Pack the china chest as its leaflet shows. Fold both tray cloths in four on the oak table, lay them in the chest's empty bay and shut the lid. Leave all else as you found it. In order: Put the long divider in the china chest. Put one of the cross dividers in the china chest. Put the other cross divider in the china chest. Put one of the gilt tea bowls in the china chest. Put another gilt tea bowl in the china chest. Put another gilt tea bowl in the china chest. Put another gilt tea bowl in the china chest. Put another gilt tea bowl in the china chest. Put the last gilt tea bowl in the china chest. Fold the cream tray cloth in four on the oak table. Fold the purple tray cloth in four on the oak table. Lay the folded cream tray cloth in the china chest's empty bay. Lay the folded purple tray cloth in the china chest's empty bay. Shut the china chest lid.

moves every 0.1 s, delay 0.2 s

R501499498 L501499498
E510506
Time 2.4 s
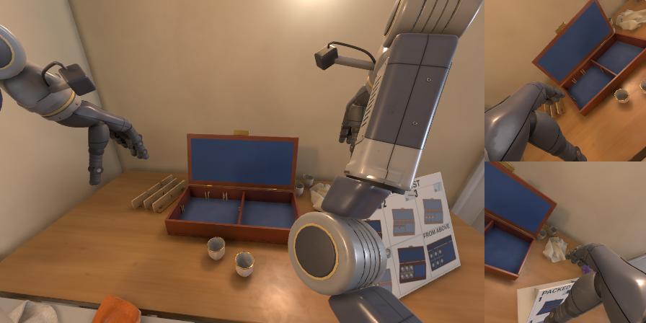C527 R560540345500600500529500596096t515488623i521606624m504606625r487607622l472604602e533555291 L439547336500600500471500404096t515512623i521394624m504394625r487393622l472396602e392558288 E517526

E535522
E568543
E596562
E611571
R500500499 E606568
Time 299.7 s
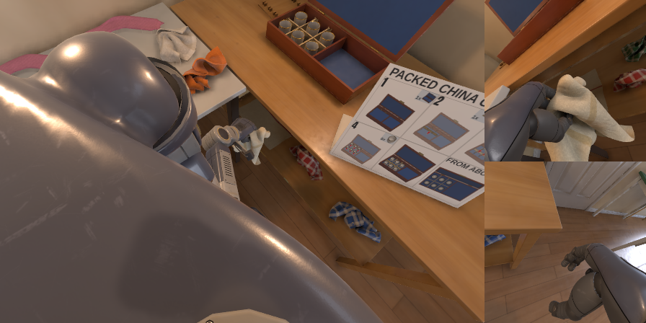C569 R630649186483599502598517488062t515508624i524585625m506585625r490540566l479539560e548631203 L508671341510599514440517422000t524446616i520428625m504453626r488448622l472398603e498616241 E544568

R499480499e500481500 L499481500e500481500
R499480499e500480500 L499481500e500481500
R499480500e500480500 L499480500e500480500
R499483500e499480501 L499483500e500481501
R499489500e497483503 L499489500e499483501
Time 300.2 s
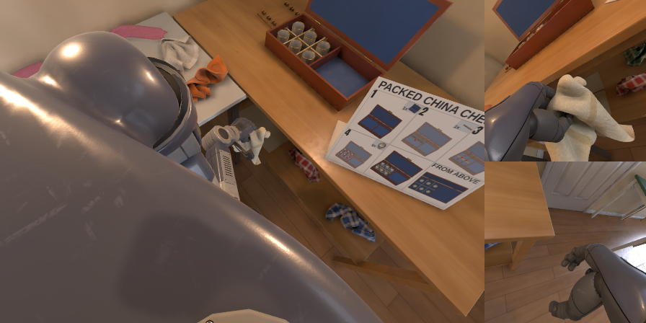C569 R630649186483599502598517488062t515508624i524585625m506585625r490540566l479539560e548631203 L508671341510599514440517422000t524446616i520428625m504453626r488448622l472398603e498616241 E544568

hold
hold
hold
hold
hold
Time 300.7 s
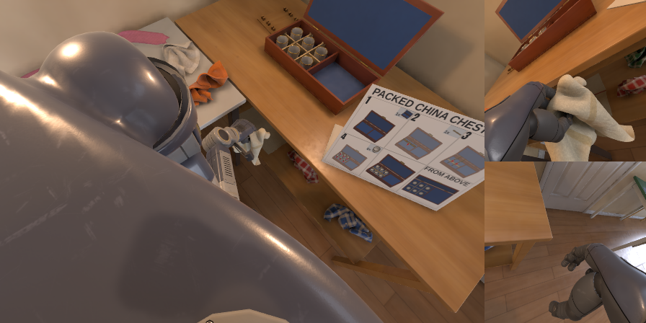C569 R630651186483598502598517488062t515508624i524585625m506585625r490540566l479539560e547630204 L508673341510599514440517422000t524446616i520428625m504453626r488448622l472398603e497615241 E544568

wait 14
L500495500
L501488501
L503480502
L504472503500501500500
L505465503e502501504
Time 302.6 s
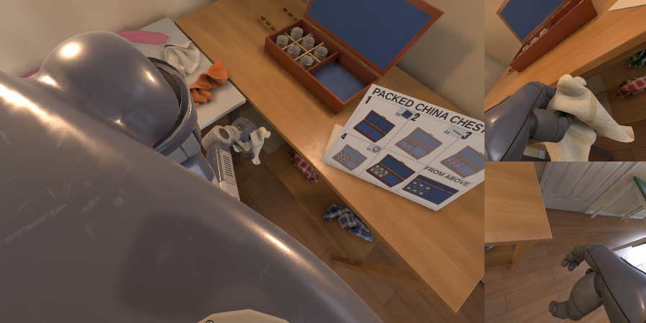C569 R631651186483599502598517488062t515508624i524585625m506585625r490540566l479539560e547630204 L508670341510599514440517422000t524446616i520428625m504453626r488448622l472398603e498615241 E544568

L506460504500501500500e502503506
L507459504500501499500e497506509
L506459504500501499500e493509513
L506459504500502500500e490512518
L506458505e485516525
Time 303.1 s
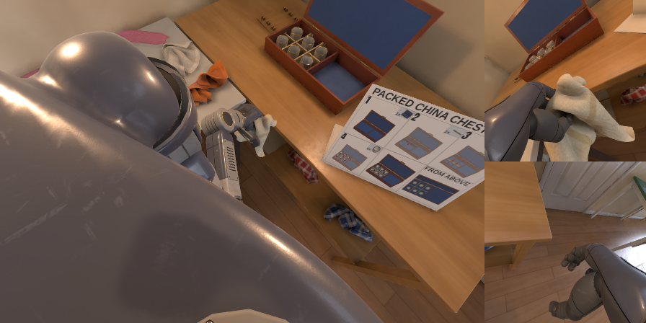C569 R630651186483599502598517488062t515508624i524585625m506585625r490540566l479539560e547630204 L512651343511598514439517423000t524446616i520428625m504453626r488448622l472398603e497616243 E544568

L507458506500501499500e477520533
L508460506e460523544
L509467506500501499500e444522555
L510474506e436513564
L512476507499501499500e439501572
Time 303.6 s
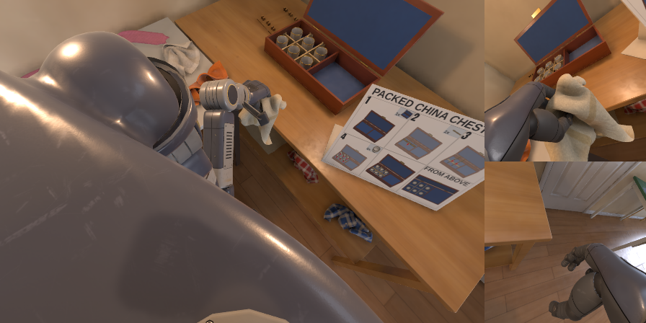C569 R630651186483599502598517488062t515508624i524585625m506585625r490540566l479539560e547630204 L516628346511598514437517424000t524446616i520428625m504453626r488448622l472398603e485626260 E544568

L517475511499501500500e452488580
L523472515500501499500e472479581
L526472517501501499500
L527473517
L524475514500501499500
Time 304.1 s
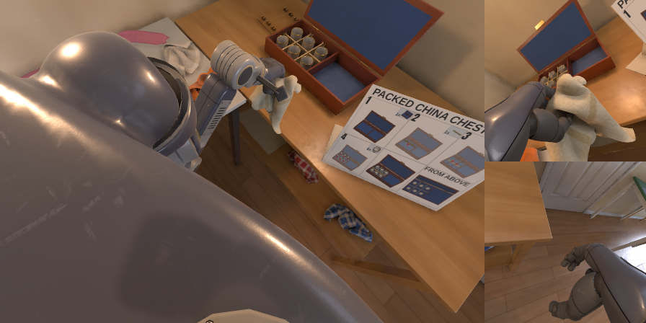C569 R631651186483599502598517488062t515508624i524585625m506585625r490540566l479539560e547630204 L526614352511599513435516425000t524446616i520428625m504453626r488448622l472398603e457625300 E544568

L519479511
L513485508500501499500
L508491505
L503496502
L500499500501500500500
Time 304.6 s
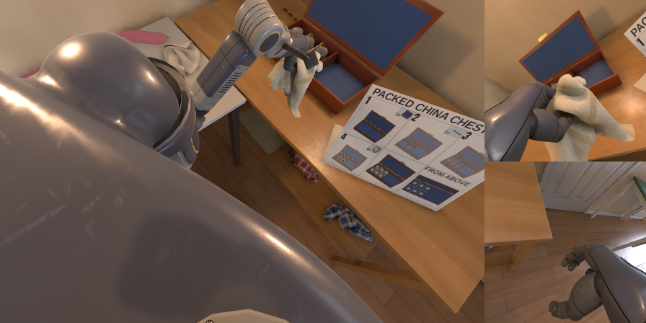C569 R630651186483599502598517488062t515508624i524585625m506585625r490540566l479539560e547630204 L538602359512599512434517427000t524446616i520428625m504453626r488448622l472398603e461612324 E544568

hold
hold
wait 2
L498499499
L497499499
hold
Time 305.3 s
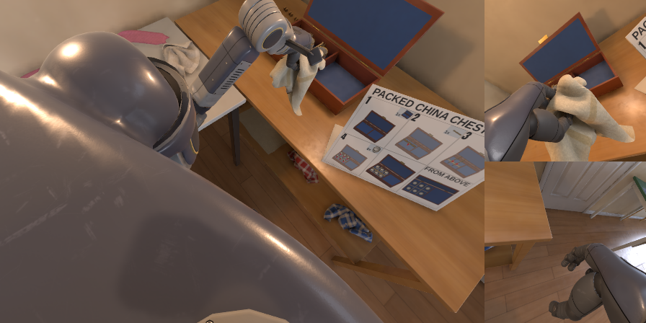C569 R630651186483599502598517488062t515508624i524585625m506585625r490540566l479539560e547630204 L539601360512598513434517427000t524446616i520428625m504453626r488448622l472398603e462612325 E544568

hold
hold
hold
B500502500
B502508500
B504517500
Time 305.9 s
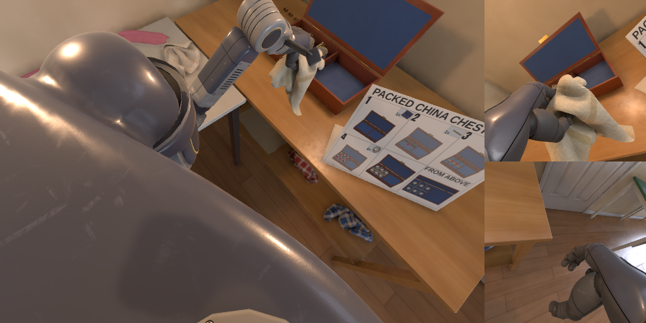C569 R630651186483599502598517488062t515508624i524585625m506585625r490540566l479539560e547630204 L538601360512598513434517427000t524446616i520428625m504453626r488448622l472398603e462612325 E544568

B506528500
B508539500
B509547500
B511554500
B512559500
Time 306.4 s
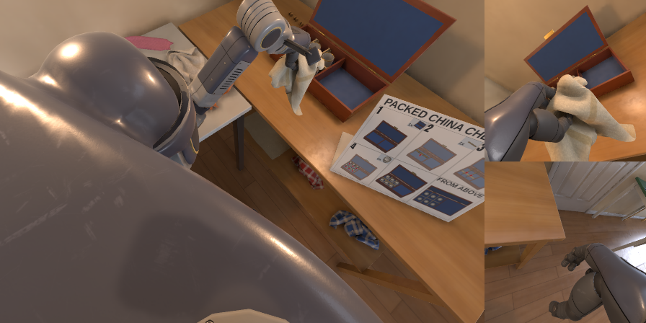C569 R630651187483598502598517488062t515508624i524585625m506585625r490540566l479539560e547630203 L538601360512598513434517427000t524446616i520428625m504453626r488448622l472398603e462612324 E544568

B513562500
B513563500
B513562500
B512559500
B511555500
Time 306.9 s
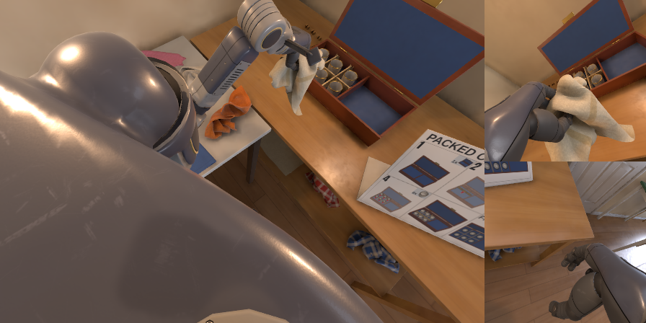C569 R630651186483599502598517488062t515508624i524585625m506585625r490540566l479539560e549630201 L538601360512598513434517427000t524446616i520428625m504453626r488448622l472398603e464612322 E544568

B510549500
B509542500
B507533500
B504522500
B502511500
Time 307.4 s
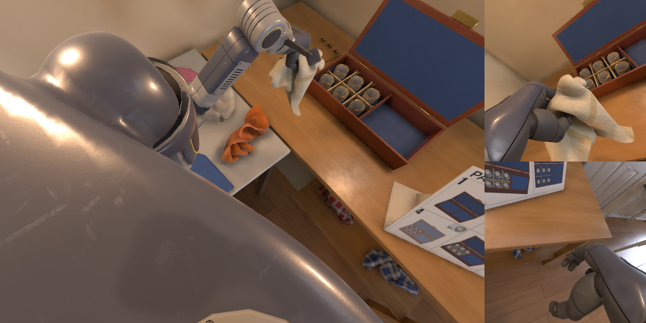C569 R631651186483599502598517488062t515508624i524585625m506585625r490540566l479539560e549630201 L538601359512598513434517427000t524446616i520428625m504453626r488448622l472398603e464612323 E544568

hold
hold
hold
hold
hold
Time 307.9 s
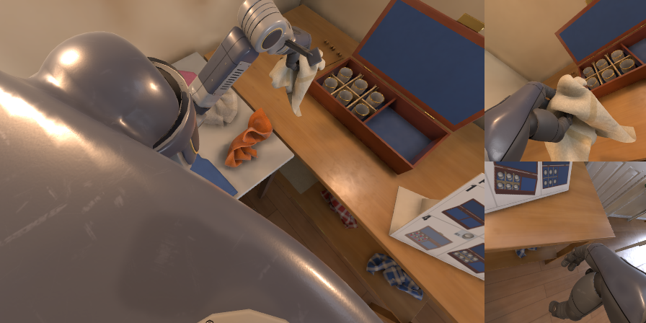C569 R630651186483599502598517488062t515508624i524585625m506585625r490540566l479539560e547630204 L538601360512598513434518427000t524446616i520428625m504453626r488448622l472398603e462612326 E544568

hold
hold
hold
hold
hold
